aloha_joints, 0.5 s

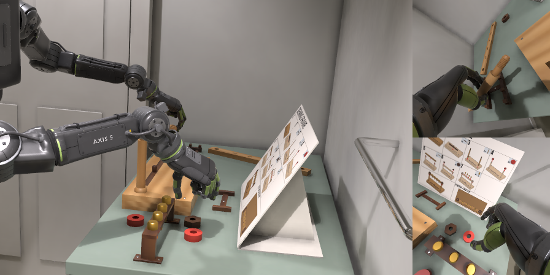R joints 46 21 -49 79 43 -57 37, 593 -44 117, -6 36 -93, 99 17 1, 40, tips 15 9 125, 15 84 125, 6 43 75, -10 40 66, -21 39 59. L joints -23 63 17 90 41 -40 13, 409 623 96, 8 27 -96, -97 -21 -14, 17, tips 16 -33 123, 23 -65 125, 5 -65 125, -10 -43 56, -22 -42 51. Torso joints 461. Base. Camera 736 -1162 547, -11 96 -25, 99 13 7
[-0.399, 1.097, 0.291, 1.571, 0.718, -0.690, 0.235, 0.18, 0.016, -0.033, 0.123, 0.023, -0.065, 0.125, 0.005, -0.065, 0.125, -0.010, -0.043, 0.056, -0.022, -0.042, 0.051, 0.809, 0.369, -0.856, 1.382, 0.746, -0.996, 0.650, 0.41, 0.015, 0.009, 0.125, 0.015, 0.084, 0.125, 0.006, 0.043, 0.075, -0.010, 0.040, 0.066, -0.021, 0.039, 0.059, 0.461, 0.000, 0.000, 0.000]

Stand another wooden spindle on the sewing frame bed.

[-0.364, 0.836, 0.493, 1.797, 0.528, -0.888, 0.645, 0.03, 0.018, -0.054, 0.115, 0.022, -0.054, 0.122, 0.005, -0.054, 0.121, -0.011, -0.042, 0.057, -0.021, -0.041, 0.052, 0.810, 0.368, -0.856, 1.380, 0.746, -0.996, 0.650, 0.41, 0.015, 0.009, 0.125, 0.016, 0.084, 0.126, 0.006, 0.043, 0.075, -0.010, 0.040, 0.066, -0.021, 0.039, 0.060, 0.461, 0.000, 0.000, 0.000]
